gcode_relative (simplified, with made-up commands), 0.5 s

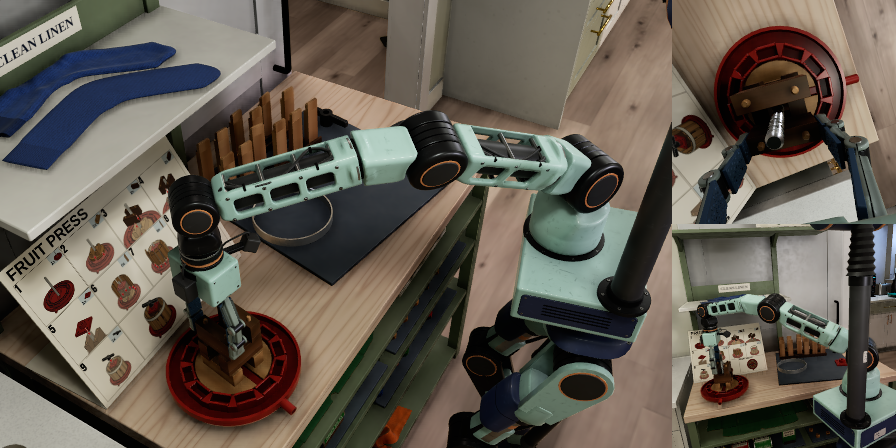R 565 410 141, 0 0 -100, -92 40 0, 82. Base. Camera 155 1094 1108, 21 -70 -68, -96 -28 0

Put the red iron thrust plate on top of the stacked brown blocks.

G91 G1 X-0.4 Y-2.3 Z21.4 A-0.2 B-0.2 C0.0 S87.4
